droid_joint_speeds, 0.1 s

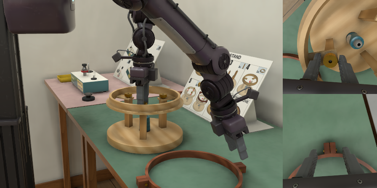R joints 80 47 -122 75 -30 -6 -67, 593 -325 68, 37 5 -93, 14 -99 0, 48. L joints 82 -9 -105 84 -76 -7 156, 352 -118 157, 0 0 -100, 46 89 0, 34. Torso joints 880. Base. Camera 218 -1120 471, 12 95 -27, 99 -13 0

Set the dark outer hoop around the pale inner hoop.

[0.00, 0.00, 0.00, 0.00, 0.00, 0.00, 0.00, 0.57, 0.00, 0.00, 0.00, 0.00, 0.00, 0.00, 0.00, 0.89, 0.000, 0.000, 0.000, 0.00]
